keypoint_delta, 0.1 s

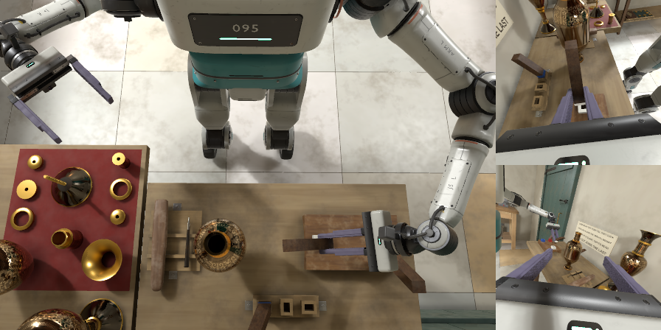R -365 691 292, 73 10 -68, -66 -15 -73, 128. L 189 871 26, -71 70 -3, -5 -1 100, 26. Base. Camera 1007, 0 97 25, 100 0 0

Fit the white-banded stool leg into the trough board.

R500500499 L505526505499495482494494533 B500500500
